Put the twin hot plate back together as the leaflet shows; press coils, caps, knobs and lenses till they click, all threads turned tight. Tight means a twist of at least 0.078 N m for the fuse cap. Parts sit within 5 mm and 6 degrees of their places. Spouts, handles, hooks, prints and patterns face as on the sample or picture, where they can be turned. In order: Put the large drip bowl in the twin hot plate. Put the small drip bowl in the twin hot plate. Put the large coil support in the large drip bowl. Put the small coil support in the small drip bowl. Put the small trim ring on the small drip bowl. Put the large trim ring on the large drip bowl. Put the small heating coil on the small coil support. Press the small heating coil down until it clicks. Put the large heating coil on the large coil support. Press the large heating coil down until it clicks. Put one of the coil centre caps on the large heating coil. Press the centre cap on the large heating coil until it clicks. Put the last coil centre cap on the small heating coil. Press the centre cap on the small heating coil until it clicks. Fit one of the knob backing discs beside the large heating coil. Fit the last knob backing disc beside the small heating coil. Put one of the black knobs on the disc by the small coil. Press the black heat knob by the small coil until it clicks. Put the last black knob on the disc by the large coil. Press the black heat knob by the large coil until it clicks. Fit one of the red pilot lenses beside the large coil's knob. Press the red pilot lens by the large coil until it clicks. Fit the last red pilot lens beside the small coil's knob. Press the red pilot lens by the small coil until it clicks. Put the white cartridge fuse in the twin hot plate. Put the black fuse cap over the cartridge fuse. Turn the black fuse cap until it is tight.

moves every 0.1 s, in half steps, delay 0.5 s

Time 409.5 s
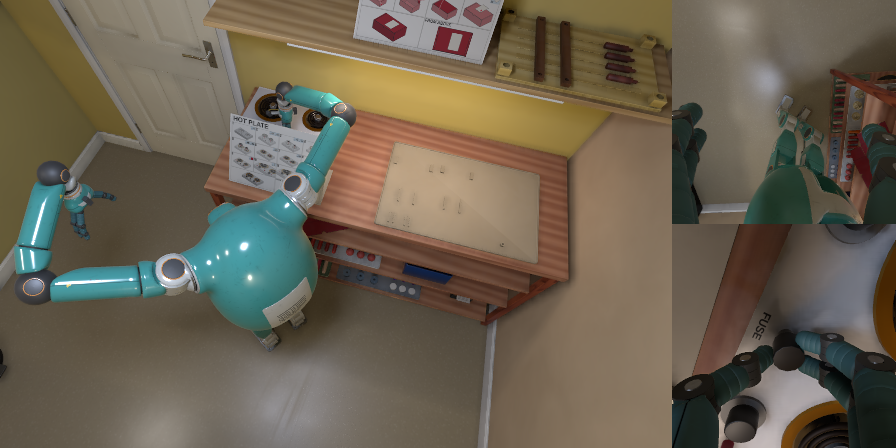C562 R453839542495600503479496598016t500485644i512518646m488518647e513765495 L316782400500600501537499593126t500575645i512426647m488426647e313748329

R501508498
R498508499
R498506496
R497504497
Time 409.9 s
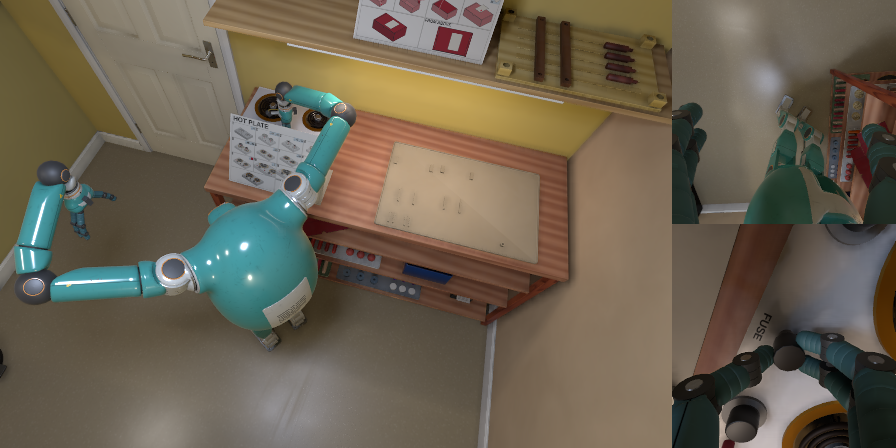C562 R453839542496600503479496598016t500485644i512518646m488518647e513765495 L316782400500600501537499593126t500575645i512426647m488426647e314748329

hold
hold
R500506500
hold
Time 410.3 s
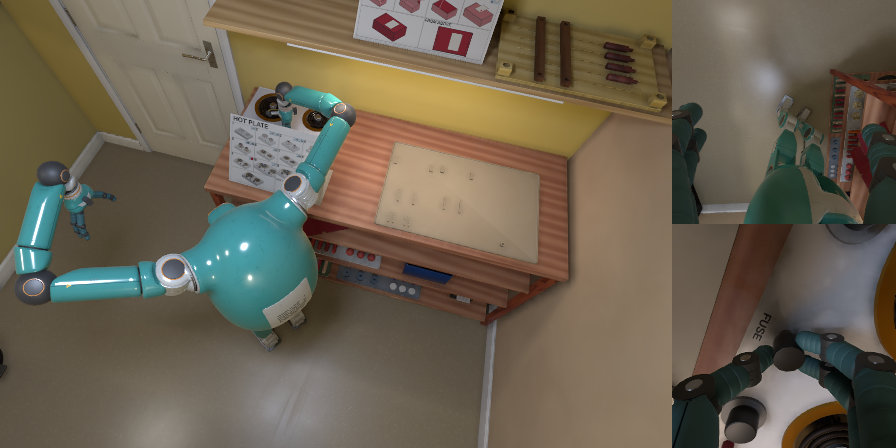C562 R453839542495600503479496598016t500485644i512517646m488518647e513765495 L316782400500600501537499593126t500575645i512426647m488426647e314748329

R498508499
R497508500
R494504501
R497504500
